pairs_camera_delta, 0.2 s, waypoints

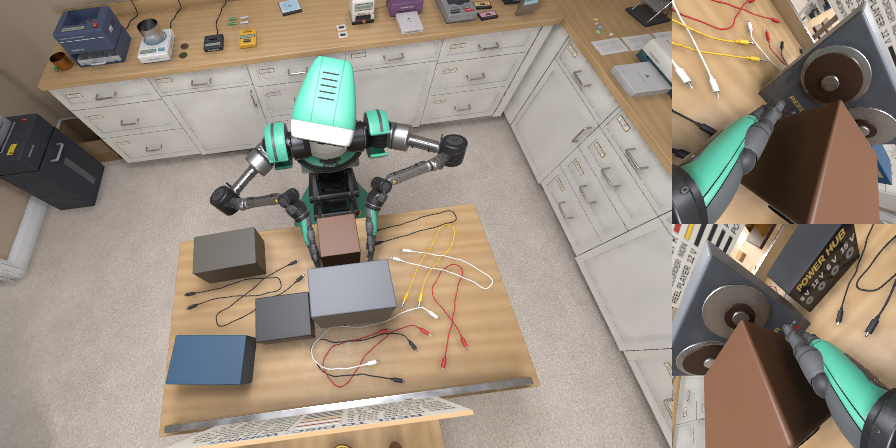R -10 70 1051, 95 31 8, -32 93 18, 30, tips 57 104 74, 26 144 97, 4 153 102, -18 145 97, -39 121 88. L 51 59 1063, -84 54 10, -55 -82 -19, 30, tips 56 -104 74, 27 -143 97, 4 -153 102, -17 -144 98, -40 -123 85. Base. Camera 1110, -5 -42 -90

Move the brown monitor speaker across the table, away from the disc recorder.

R: position x=+0 y=+0 z=+0 grip=+1 thumb thumb_x=-1 thumb_y=+0 thumb_z=+0 middle middle_x=+0 middle_y=+0 middle_z=+0 little little_x=+0 little_y=+2 little_z=-3 | L: position x=+0 y=+0 z=+0 grip=-1 thumb thumb_x=-1 thumb_y=+0 thumb_z=+1 index index_x=+0 index_y=+0 index_z=+0 middle middle_x=+0 middle_y=+0 middle_z=+0 ring ring_x=+0 ring_y=+0 ring_z=+0 little little_x=+0 little_y=+0 little_z=+0
